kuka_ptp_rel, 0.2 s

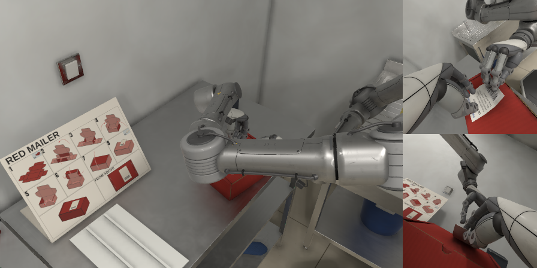R joints 31 31 -83 119 117 83 -83, 519 -9 119, 83 20 -52, 53 1 85, 0, tips 17 44 133, 25 57 135, 6 55 135, -12 50 131. L joints 67 35 -73 92 102 -56 -40, 585 -6 144, -11 2 -99, 18 98 0, 19, tips 16 -33 135, 25 -68 135, 7 -69 135, -11 -69 131. Torso joints 900. Base. Camera 68 854 1001, 48 -60 -64, -78 -62 1

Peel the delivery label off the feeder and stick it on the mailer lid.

R: GRIP(0.6)
L: PTP_REL {A1 -1.18, A2 -1.80, A3 -0.77, A4 -1.28, A5 -1.54, A6 1.10, A7 -0.11}
L: GRIP(18.8)
